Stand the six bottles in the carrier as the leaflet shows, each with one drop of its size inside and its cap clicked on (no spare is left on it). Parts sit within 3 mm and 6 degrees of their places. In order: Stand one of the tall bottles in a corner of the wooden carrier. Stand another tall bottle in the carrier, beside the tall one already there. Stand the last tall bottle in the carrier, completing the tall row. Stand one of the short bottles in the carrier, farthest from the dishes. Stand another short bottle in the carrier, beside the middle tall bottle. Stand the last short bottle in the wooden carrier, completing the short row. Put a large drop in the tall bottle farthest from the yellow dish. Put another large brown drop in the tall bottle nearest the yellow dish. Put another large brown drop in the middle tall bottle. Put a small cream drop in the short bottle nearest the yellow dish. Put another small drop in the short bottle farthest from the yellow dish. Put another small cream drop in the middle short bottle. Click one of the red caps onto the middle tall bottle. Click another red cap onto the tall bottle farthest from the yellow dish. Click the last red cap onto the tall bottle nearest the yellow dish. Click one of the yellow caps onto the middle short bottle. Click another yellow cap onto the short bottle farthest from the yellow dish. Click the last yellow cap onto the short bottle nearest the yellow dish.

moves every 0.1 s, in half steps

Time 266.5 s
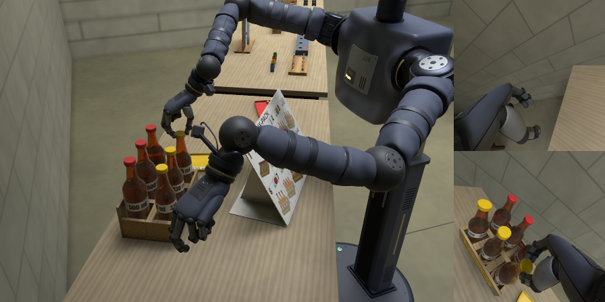C533 R461663535500600500403500476025t516525624i524565625m506566625r490543556l478542551e509588614 L483646403500600500575500566044t515483625i524424626m507423625r490460566l479461559e578624427

R516490511
R513494509i498489497m499487495
R505500503
R502508500t501524493i498490497e499498494
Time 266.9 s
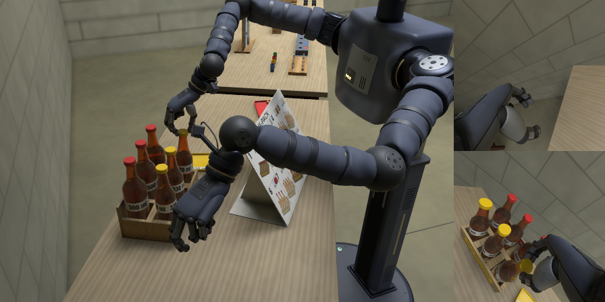C533 R463662536500600500403499476025t516525624i524565625m506565625r490543556l478542551e510588616 L483646403500600500575500566044t515483625i524424626m507423625r490460566l479461559e578624427

R498508498
R491506492t501522493m500488495
R488504489t500521494i499491498m500489496
hold
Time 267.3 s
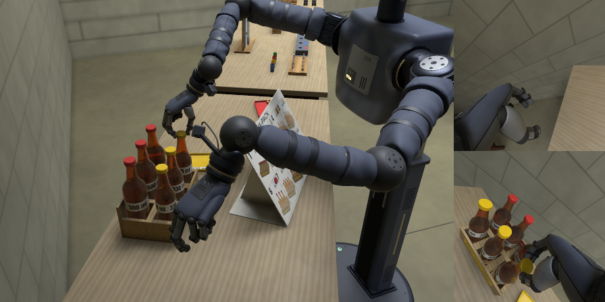C533 R462663535499600500403499476025t516525624i524565625m506565625r490543556l478542551e509588614 L483646403500600500575500566044t515483625i524424626m507423625r490460566l479461559e578624427

R498502500t500522493i498491497
hold
Rt500520494
Rt501523493i499490497m500487495
